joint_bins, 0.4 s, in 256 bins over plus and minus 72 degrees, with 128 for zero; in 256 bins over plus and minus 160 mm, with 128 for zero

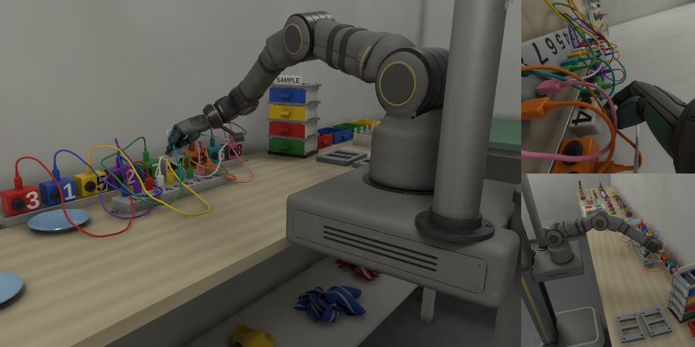R joints 14 67 -7 58 -97 -62 30, 673 -18 76, 56 18 -81, 16 93 32, 0, tips 3 42 100, 14 56 108, 6 38 53. Torso joints 534. Base. Camera -214 709 326, 62 -74 -26, -77 -64 0

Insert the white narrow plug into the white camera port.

128 125 128 134 129 128 125 0 128 128 128 128 128 128 128 128 128 128 128 128 128
